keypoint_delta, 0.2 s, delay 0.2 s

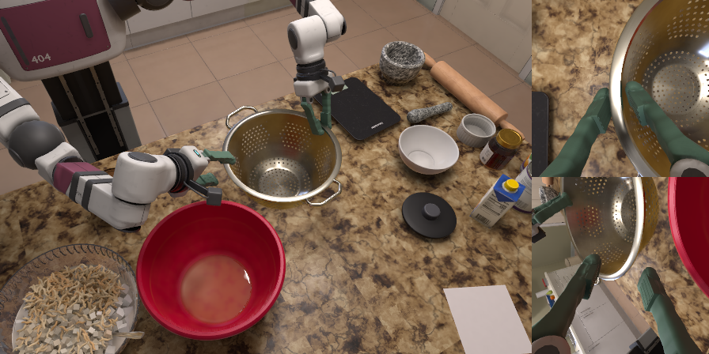R -74 632 482, 49 66 57, -58 74 -35, 44. L 151 684 652, 25 87 -41, -68 -14 -72, 14. Camera 833, 3 81 59, 100 -3 0

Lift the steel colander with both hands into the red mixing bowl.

R498512506500499502500499502 L500500499509503512490499492
